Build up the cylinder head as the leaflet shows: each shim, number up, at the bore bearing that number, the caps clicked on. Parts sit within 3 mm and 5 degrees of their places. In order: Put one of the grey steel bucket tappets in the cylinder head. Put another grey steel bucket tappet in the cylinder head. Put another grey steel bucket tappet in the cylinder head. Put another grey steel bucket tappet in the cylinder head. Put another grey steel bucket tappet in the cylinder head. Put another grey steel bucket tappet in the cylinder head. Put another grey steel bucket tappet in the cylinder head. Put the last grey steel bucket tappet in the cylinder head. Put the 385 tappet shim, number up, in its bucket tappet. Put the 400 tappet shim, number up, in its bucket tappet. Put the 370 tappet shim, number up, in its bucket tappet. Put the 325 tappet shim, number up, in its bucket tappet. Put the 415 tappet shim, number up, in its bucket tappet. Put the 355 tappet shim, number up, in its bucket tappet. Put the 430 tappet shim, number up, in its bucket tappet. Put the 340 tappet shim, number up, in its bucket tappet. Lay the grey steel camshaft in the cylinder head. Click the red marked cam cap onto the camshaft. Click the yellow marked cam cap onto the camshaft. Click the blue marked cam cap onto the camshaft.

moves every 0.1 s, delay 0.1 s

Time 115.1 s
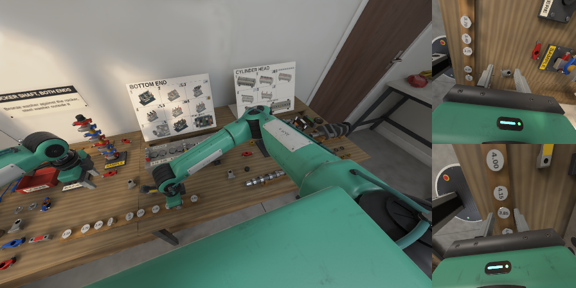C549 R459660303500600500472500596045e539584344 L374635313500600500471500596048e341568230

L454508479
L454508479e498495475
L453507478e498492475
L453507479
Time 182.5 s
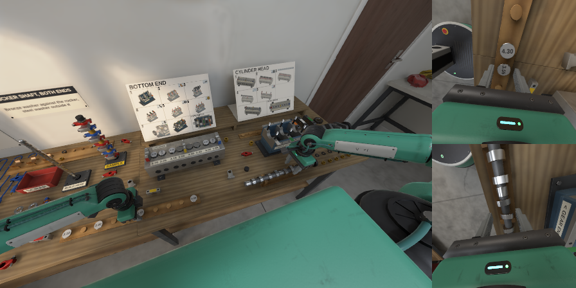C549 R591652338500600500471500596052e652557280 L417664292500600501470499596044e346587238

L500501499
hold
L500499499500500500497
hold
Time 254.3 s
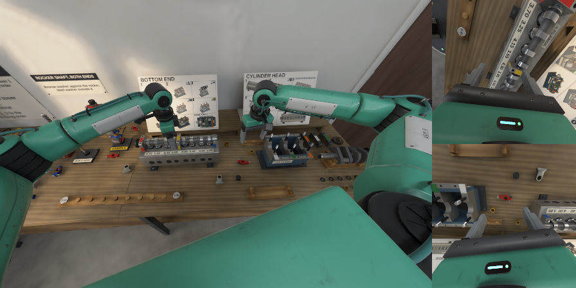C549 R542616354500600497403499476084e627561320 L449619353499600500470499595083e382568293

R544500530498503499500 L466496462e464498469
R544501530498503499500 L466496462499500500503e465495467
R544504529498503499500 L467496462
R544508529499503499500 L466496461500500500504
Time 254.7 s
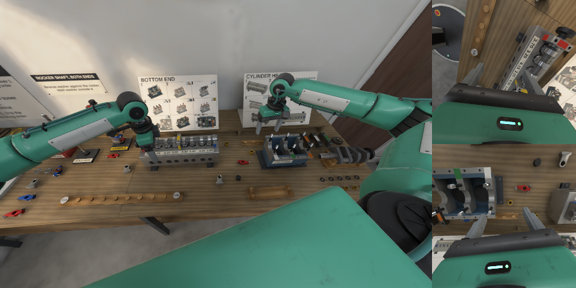C549 R562617367500600493402499481084e634560312 L434618337499600500470499595089e366567279

R542513528499503499500 L466496461
R541518527498504499500 L466497461499500499503
R539523526498504499500e496503505 L466497462
R537526524499503498500e495503506 L467497462499500500503
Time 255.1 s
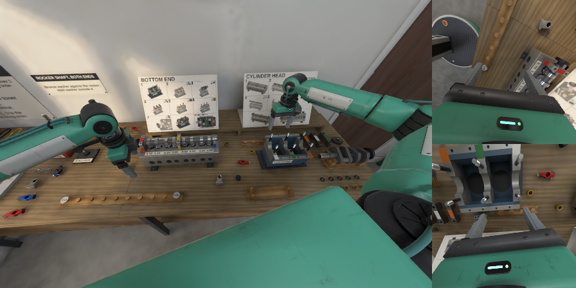C549 R581624380500599490401498486084e636562310 L419616321500600500470500595096e352567261

R535530523499503498500e492506509 L468496463
R533533522498503499500 L470496466500500500500
R533535522498503499500 L477497474
R531536521499503499500 L486499484
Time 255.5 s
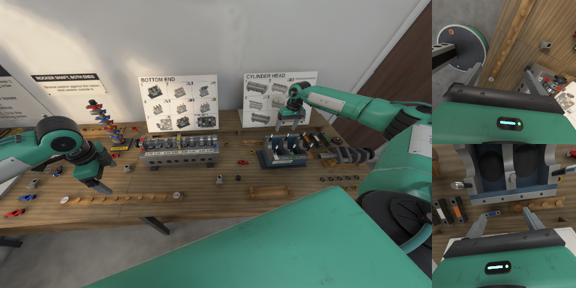C549 R597638391500599486400499491084e633564313 L406615306500600501470499595099e342565241

R527539518499502499500 L494499492
R521541514499502499500
R511533507
R503522502 L499500499
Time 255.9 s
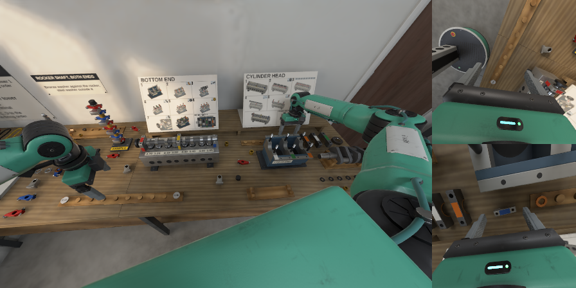C549 R608655398500599484400499494084e626571319 L403615303500600500470500595099e341565235

R499510499
hold
hold
hold
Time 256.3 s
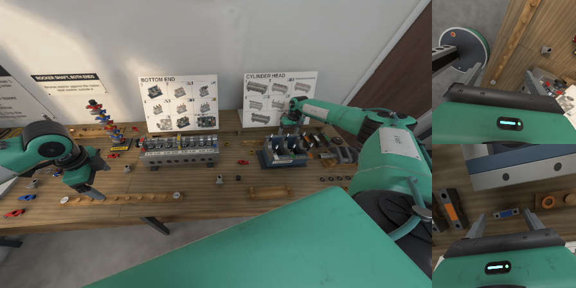C549 R608660398501599484400500494084e625574320 L403615303500600500470500595099e341565235

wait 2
R497505501
R495512502
R496516501
R499515499
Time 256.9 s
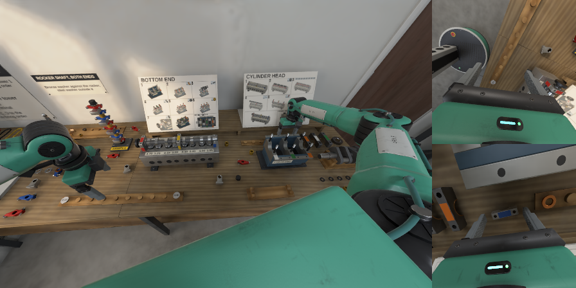C549 R607663399501599484400500494084e623575322 L403615303500600500470500595099e341565235

R500508498
hold
hold
R500498499500500500497
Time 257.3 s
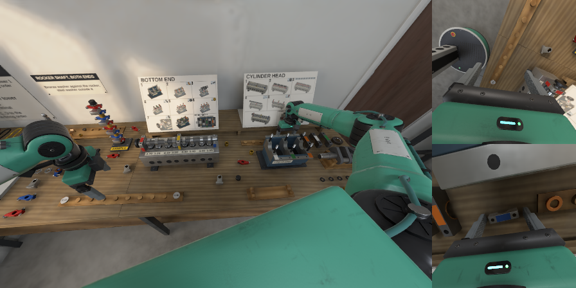C549 R607667399501599484400500494084e622577322 L403615303500600500470500595099e341565235

hold
hold
R500499499501501500460 L500499499
R500499499501501500460
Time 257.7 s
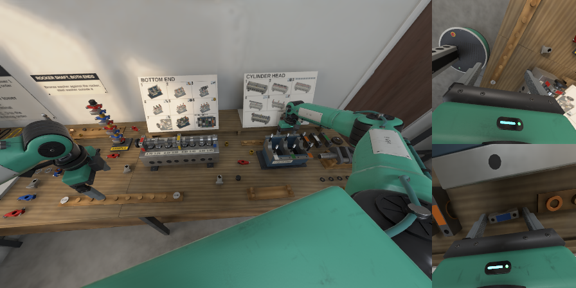C549 R607667399501599484400500494081e621577322 L403615303500600500470500595099e341565235

R499499498500500500460
R499499498500499500490
R499499499500500500490
R500499499500500500490
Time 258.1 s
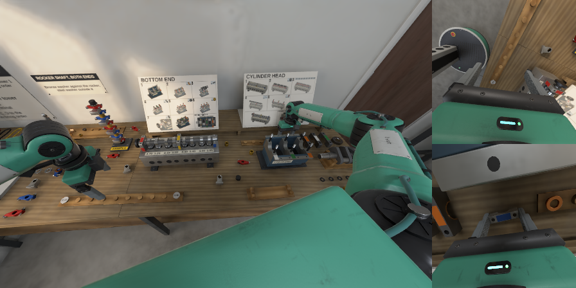C549 R607667399501599485400500495064e622577322 L403615303500600500470500595099e341565235

hold
hold
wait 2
R500491500
R499480500
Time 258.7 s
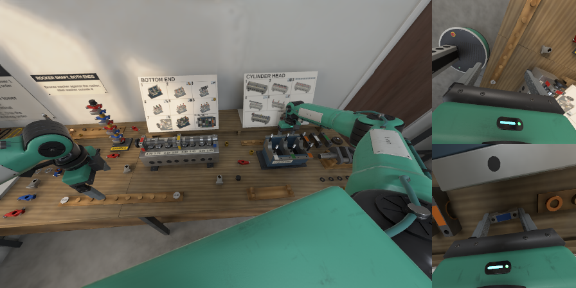C549 R607667399501599485400500495064e622577322 L403615303500600500470500595099e341565235

R498466501
R497454501500501500500
R491452499500506500500
R486456496500511500500
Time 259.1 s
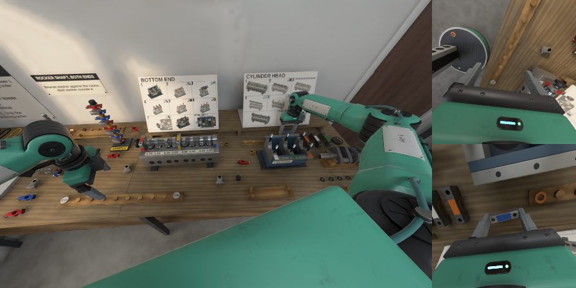C549 R606651400500599485400500496064e625572320 L403615303500600500470500595099e341565235

R481461494499515500500e503485500
R478464492499517500500
R474467491500518500500
R472471490500518500500
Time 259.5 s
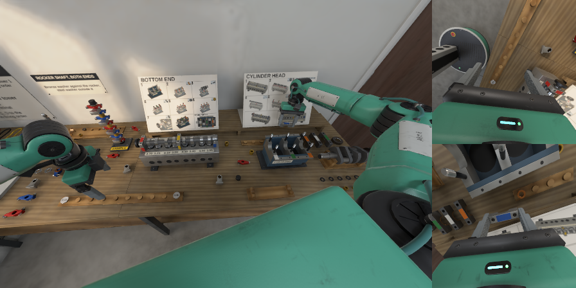C549 R598634397497599485402500520064e628565318 L403615303500600500470500595099e341565235

R468476489500518500500
R463482489500518501500
R458488488500518501500
R455493487500517500500
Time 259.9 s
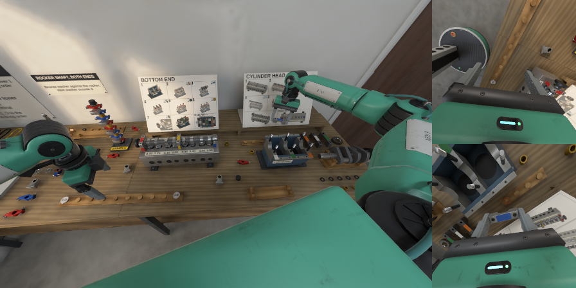C549 R583625393493599486411500546064e629563318 L403615303500600500470500595099e341565235

R454496487500518500500
R453497487500518501500
R452497487500518501500e488501511
R453497487500518500500e486498513
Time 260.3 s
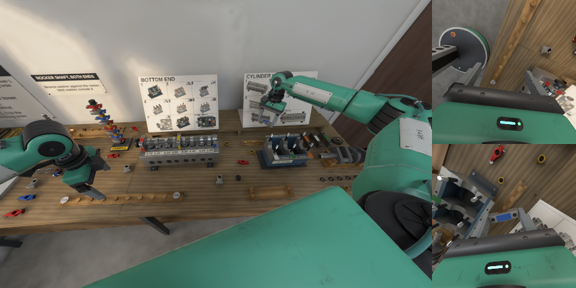C549 R562624388490599488427500568064e626563321 L403615303500600500470500595099e341565235

R453497487500518500500
R453498487500518501500
R453497487500518501500
R453497486500518500500
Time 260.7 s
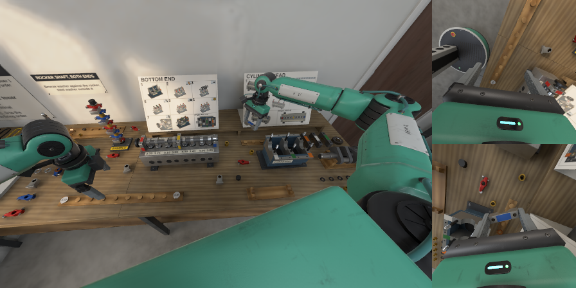C549 R542623383487599491448501585064e620563326 L403615303500600500470500595099e341564235

R453497487500518500500
R453498487500518501500
R454498487500518501500e474501516
R454497487500518500500e471498517
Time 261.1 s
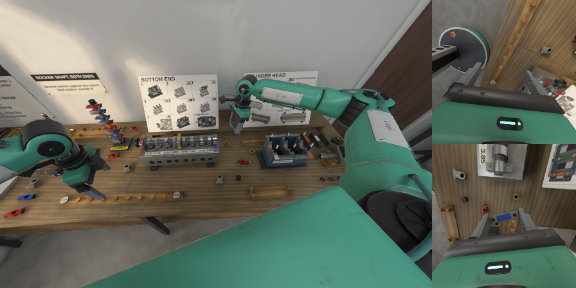C549 R521623378485599495473501596064e611565333 L403615303500600500470500595099e341565235

R455497487500517500500
R458498488500516500500
R468497491500512501500
R480498493500508501500
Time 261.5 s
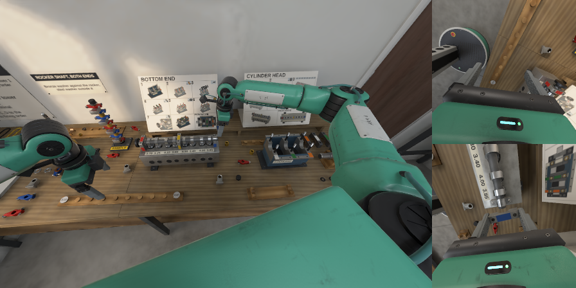C549 R502622373485599499498501600064e599564340 L403615303500600500470500595099e341564235

R491499496
hold
hold
hold
hold
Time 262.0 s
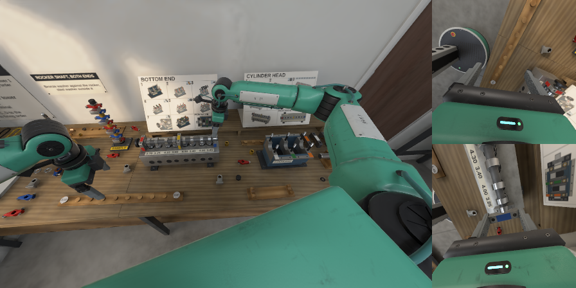C549 R498622372484599499503501600064e595565342 L403615303500600500470500595099e341564235

hold
R502499499
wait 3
R501507499
R502516499
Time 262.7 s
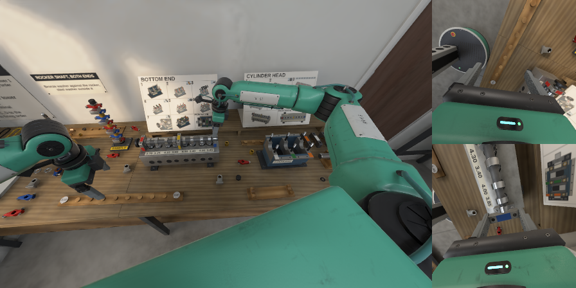C549 R498622372484599499503501600064e595565342 L403615303500600500470500595099e341564235

R502519498
R502517498
R502510498
hold
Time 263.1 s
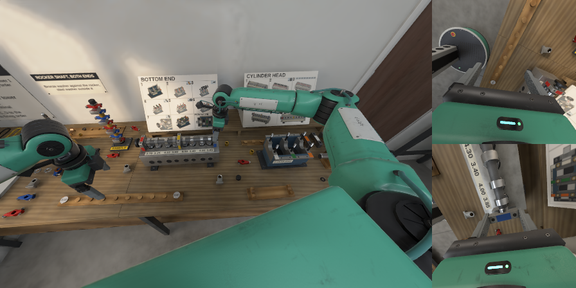C549 R499629372484599499503501600064e595568341 L403615303500600500470500595099e341564235

hold
R500499499
hold
R500501499
R500503499
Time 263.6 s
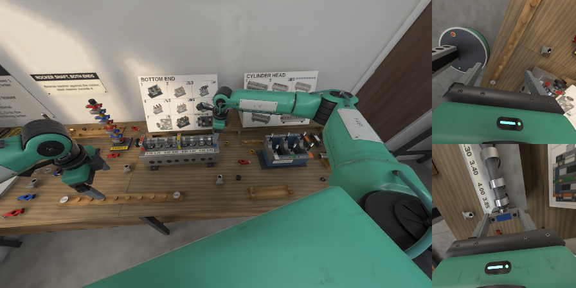C549 R499630372484599499503501600064e595569341 L403615303500600500470500595099e341564235

R500504499
R500505499
R501505499
R501504499
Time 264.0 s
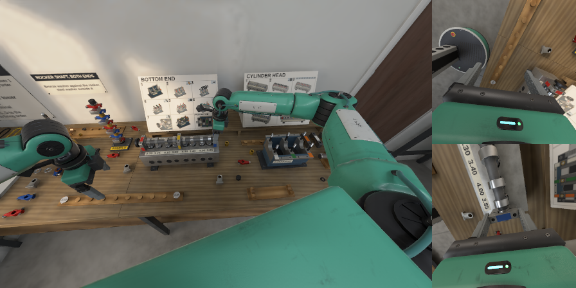C549 R499632372484599499503501600064e595569341 L403615303500600500470500595099e341564235

R501505499
R501508499
R501510499
R501512499
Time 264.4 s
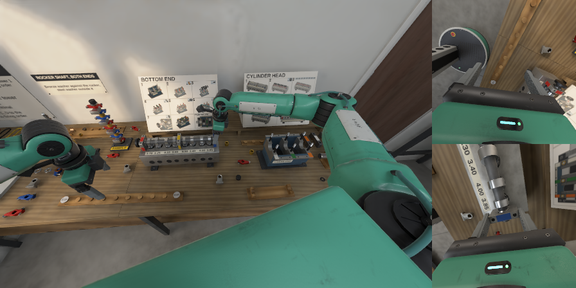C549 R499633373484599500503500600064e595570341 L403615303500600500470500595099e341565236

R501514499
R501513499
R501500500500500500500
hold
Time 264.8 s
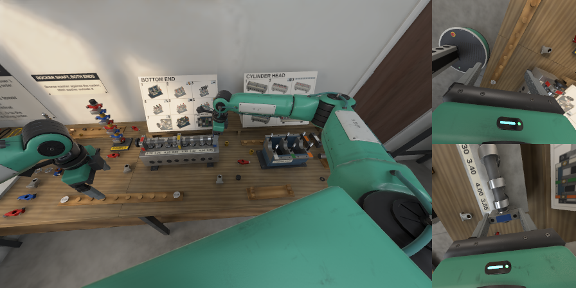C549 R498634373484599500502500600063e595571342 L403615304500600500470500595099e341565236

hold
hold
hold
hold
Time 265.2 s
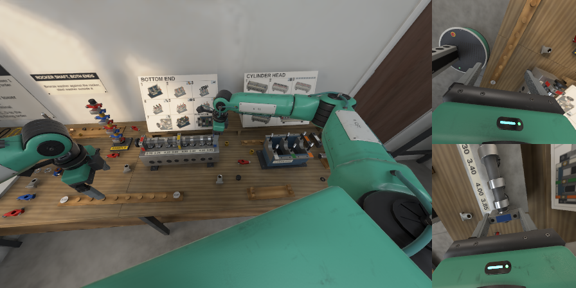C549 R499634372484599500502500600063e595570341 L403614303500600500470500595099e341564235

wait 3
R500498500
R501497500
hold
R501497500
hold
hold
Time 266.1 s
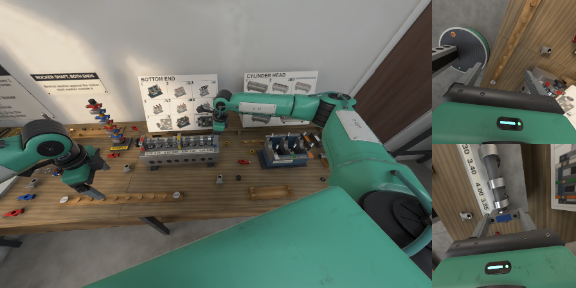C549 R499633372484599500501500600063e595570341 L403614303500600500470500595099e341564235

hold
R500498500500500500513
hold
R501499499
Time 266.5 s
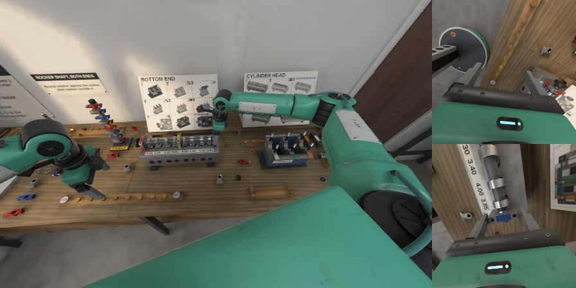C549 R499633372484599500501501600076e595570341 L403614303500600500470500595099e341564235

hold
hold
hold
R500496499500499498500
R500493499501498496500
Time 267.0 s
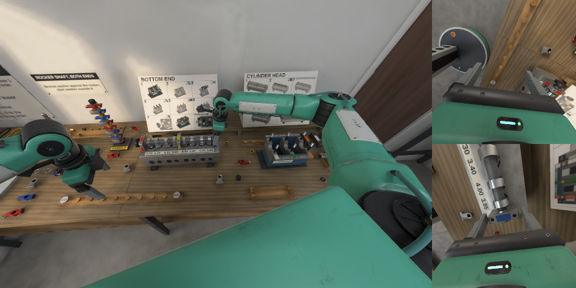C549 R499633372484599500501501600076e595570341 L403615303500600500470500595099e341564235

R500489499501496493500
R501485499501495490500
R501487499501496491500
R500491499501497494500
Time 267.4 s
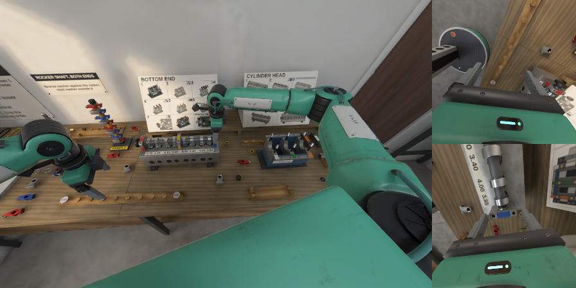C549 R499628372496600500495499600076e591567343 L403615303500600500470500595099e341564235

hold
R501498499
hold
R501499499500500500460
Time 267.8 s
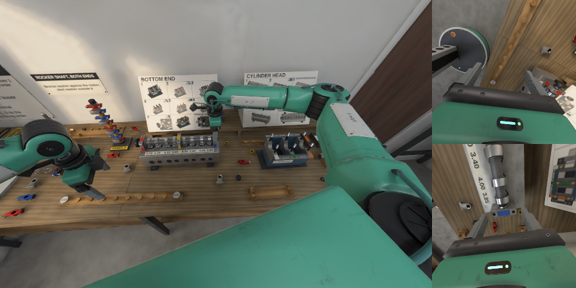C549 R499627372500600501493499600076e588565344 L403615303500600500470500595099e341564235

R501499499500500500460
R500499499500500500460
R500499499500500500471
hold
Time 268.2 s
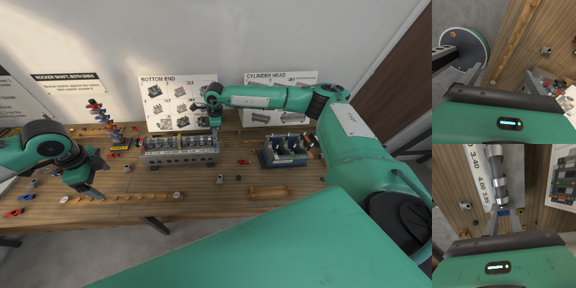C549 R499627372500600501493499600017e588565344 L403615303500600500470500595099e341564235

hold
R501500499
R501502499
R501503499
hold
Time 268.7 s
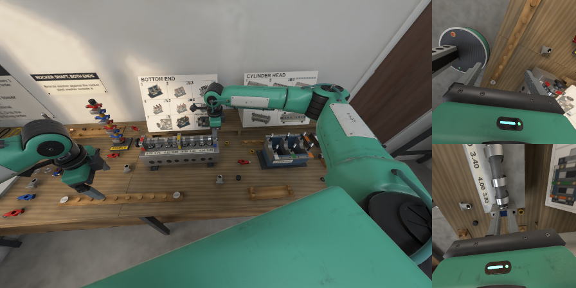C549 R499627372500600501493499600016e588565344 L403615303500600500470500595099e341564235

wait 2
R501500499
R501503499
R501505499
R500505500
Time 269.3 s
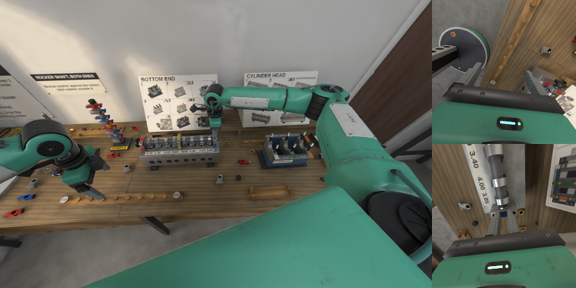C549 R499628372500600501493499600016e588566344 L403615303500600500470500595099e341564235

R501508500
R501511500
R501513500
R501515500
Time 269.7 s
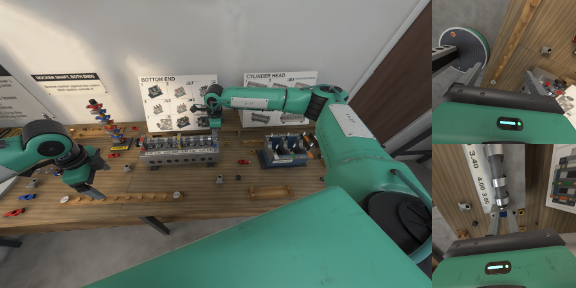C549 R499628373500600501493499600016e588566345 L403615304500600500470500595099e341565236

R501517500
R501520499
R501522500
R500501501500500500500
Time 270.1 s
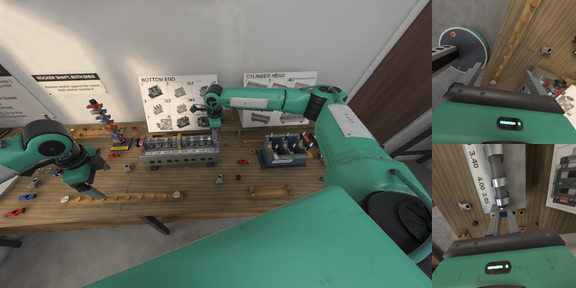C549 R499629374500600500493500600016e587566346 L403615304500600500470500595099e341565237

hold
R500501500
hold
R502501497501500501500
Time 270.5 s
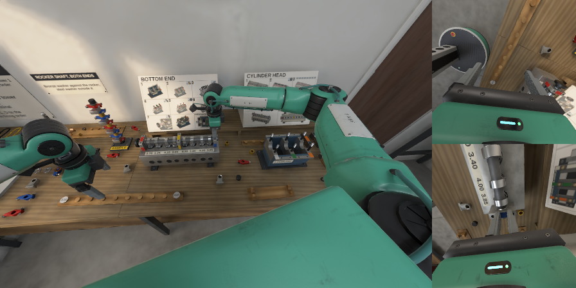C549 R499628373500600500493500600016e587566344 L403615303500600500470500595099e341564235

hold
R502500498
R502499497
R502498497500500500540
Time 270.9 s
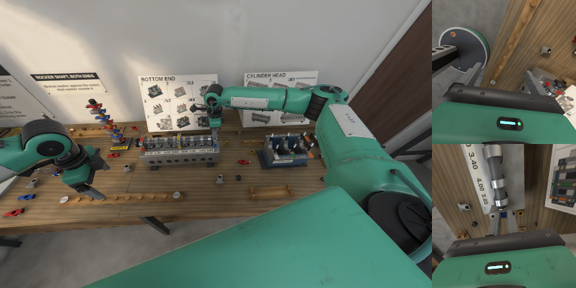C549 R499628373499600501493499600015e588566344 L403614303500600500470500595099e341564235

R501497499500500500540
R501498500500500500540
R500499499500500500536
hold
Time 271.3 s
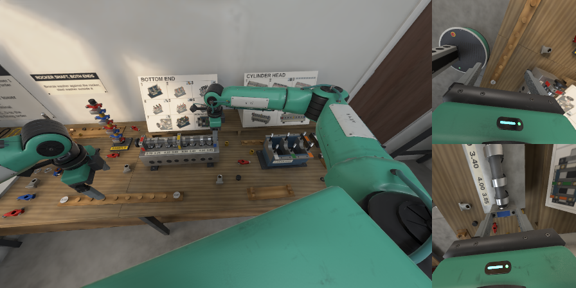C549 R499628372499600501493499600061e588566344 L403614303500600500470500595099e341564235

R501499499
R501500499
R501505499
R501511499
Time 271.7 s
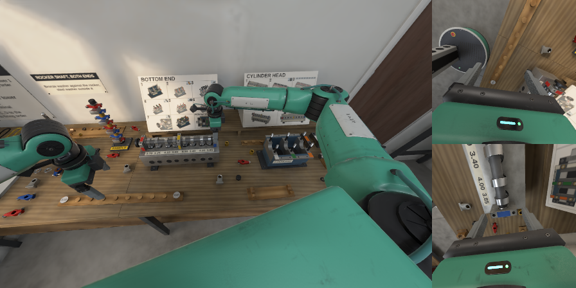C549 R499628372499600501493499600079e588566344 L403614303500600500470500595099e341564235

R501513499
R500511499
hold
R501501499
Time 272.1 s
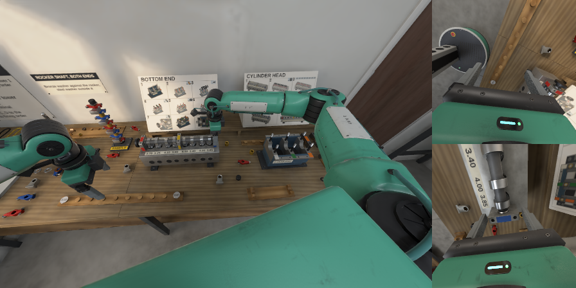C549 R499634372499600500493500600079e588568344 L403614303500600500470500595099e341564235

R501499500501500500460
R501499499501500500460
R501499499500500500460
R501499500500500500490
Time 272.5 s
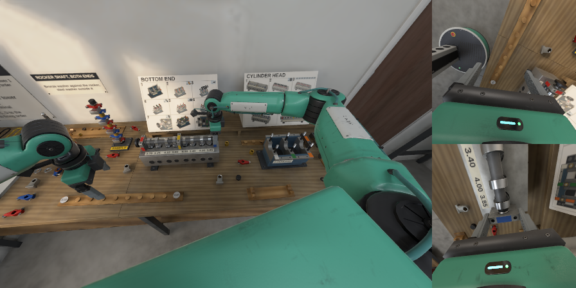C549 R499634372500600501493499600063e588568344 L403614303500600500470500595099e341564235

R501499500500500500490
R501499500500500500490
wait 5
R500498500
hold
R501497500
hold
hold
hold
R500498500500500500513
R500499500
hold
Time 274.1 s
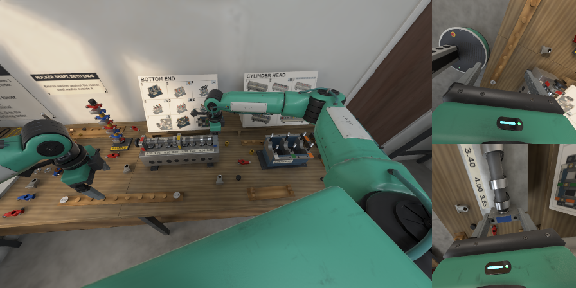C549 R499634372500600501493499600063e588568344 L403614303500600500470500595099e341564235

R501500499
hold
hold
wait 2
R501490499
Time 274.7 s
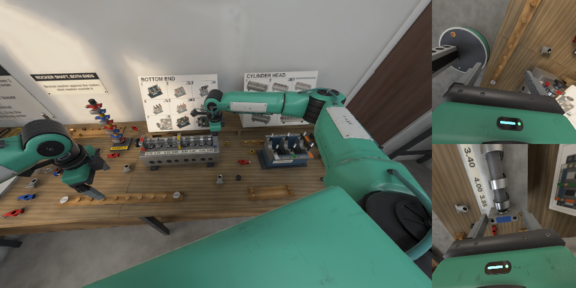C549 R499634372500600501493499600076e587568344 L403615303500600500470500595099e341564235

R501480498
R502467494
R505459486500500500508
R512467470
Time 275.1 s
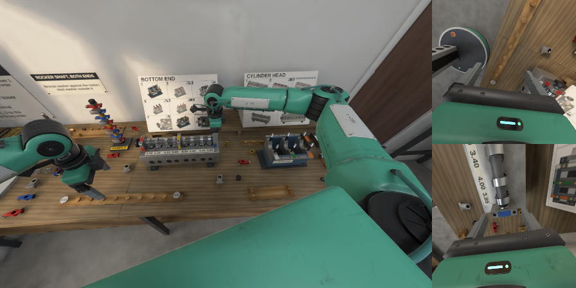C549 R499626371500600501493499600076e589565344 L403615303500600500470500595099e341564235

R518481456500500501507
R520488450e525494490
R520490449499500500506e521492491
R519491449
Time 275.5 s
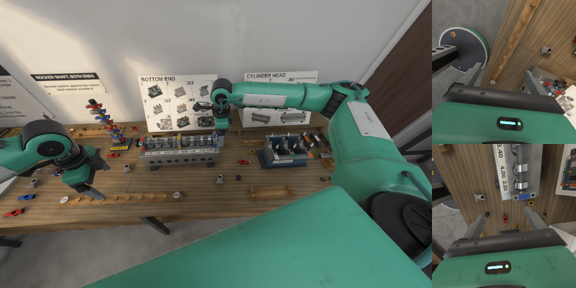C549 R505616355499600502493498600091e598561340 L403615303500600500470500595099e341565235

R518492452499500500503
R514493464
R510496475
R504498487
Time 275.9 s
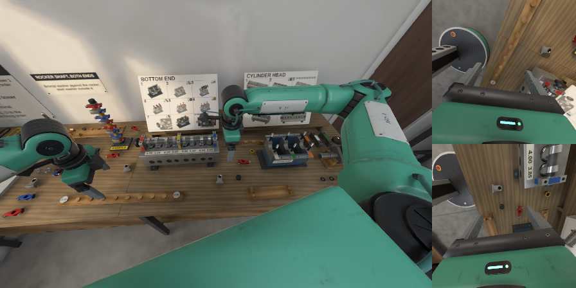C549 R513612335499600502493498600100e606558337 L403614303500600500470500595099e341564235

R501499496
hold
hold
hold
